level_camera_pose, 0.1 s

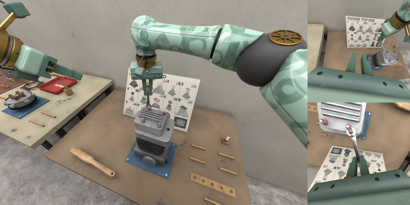R -24 281 386, 0 100 2, -100 0 -5, 10. L -235 164 312, 40 70 58, 82 0 -57, 15. Base. Head 0 41. Camera 569, 0 66 75, 100 0 0
R494570346500600502400500495010 L441541328540570558582500443015 B500500500 E500500

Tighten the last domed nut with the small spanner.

R494570345500600502400501495000
